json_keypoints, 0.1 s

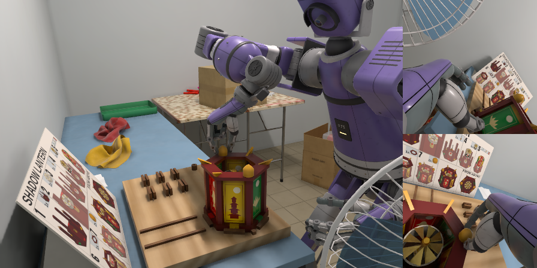R 442 -22 193, 1 0 -100, 85 -53 1, 8, tips 9 30 125, 21 62 126, 7 45 70, -10 42 61. L 340 229 113, 56 -82 -7, -81 -57 11, 70, tips 15 -4 124, 21 -89 126, 4 -89 125, -12 -90 122. Base. Camera 751 644 486, -33 -89 -32, -93 37 -5
{"right": {"points": [441.7, -21.7, 312.8, 430.4, -14.6, 192.7, 454.4, -29.5, 192.9], "thumb": [8.6, 30.1, 125.1], "index": [21.1, 62.1, 125.5], "middle": [6.7, 44.6, 69.8], "ring": [-10.1, 42.4, 61.5]}, "left": {"points": [272.4, 327.9, 122.1, 303.6, 203.7, 118.1, 376.8, 254.9, 108.4], "thumb": [14.9, -4.5, 124.3], "index": [21.0, -89.4, 125.6], "middle": [4.1, -89.2, 125.4], "ring": [-12.4, -90.3, 121.6]}, "base": [0.0, 0.0, 0.000]}

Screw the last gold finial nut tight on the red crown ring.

{"right": {"points": [441.7, -21.3, 313.0, 433.5, -16.2, 192.9, 450.9, -27.0, 193.1], "thumb": [18.6, 40.1, 122.1], "index": [17.3, 53.1, 122.5], "middle": [6.7, 44.6, 69.0], "ring": [-10.1, 42.4, 61.6]}, "left": {"points": [272.4, 328.1, 122.0, 303.6, 203.9, 118.0, 376.7, 255.0, 108.4], "thumb": [15.2, -4.7, 123.9], "index": [21.0, -88.8, 125.6], "middle": [4.1, -89.2, 125.2], "ring": [-12.5, -90.2, 121.6]}}
